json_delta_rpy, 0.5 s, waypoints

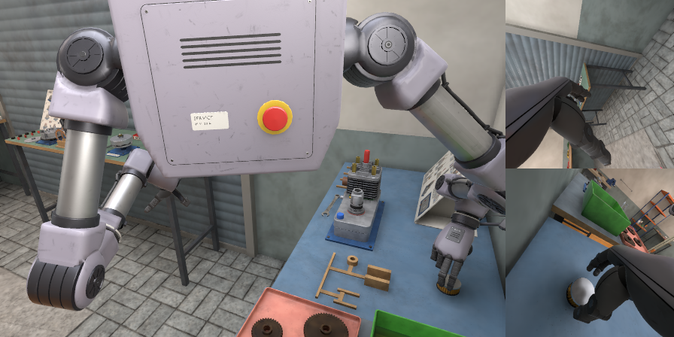R 161 -531 47, 0 1 -100, -68 73 1, 71, tips 15 4 124, 24 90 126, 5 90 126, -11 40 66, -27 38 59. L 344 282 230, 24 63 -74, -96 26 -8, 96, tips 15 12 123, 26 -105 124, 5 -106 125, -16 -106 122, -40 -102 103. Base. Camera -517 -27 707, 91 2 -42, 0 -100 -6

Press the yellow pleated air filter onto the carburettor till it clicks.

{"right": {"position": {"x": 2.7, "y": 0.1, "z": -16.8}, "rotation": {"roll": -0.6, "pitch": 0.0, "yaw": -0.5}, "thumb": {"thumb_x": 0.1, "thumb_y": -0.1, "thumb_z": 0.0}, "index": {"index_x": -0.3, "index_y": -0.2, "index_z": -0.1}, "middle": {"middle_x": 0.0, "middle_y": 0.8, "middle_z": 0.0}, "ring": {"ring_x": -0.1, "ring_y": 0.3, "ring_z": 0.1}, "little": {"little_x": -0.3, "little_y": -0.1, "little_z": -0.5}}, "left": {"position": {"x": 0.1, "y": 0.0, "z": 0.0}, "rotation": {"roll": -0.3, "pitch": -0.1, "yaw": 0.4}}, "base": {"forward": 0.2, "left": -0.3, "turn_left": 0.0}}
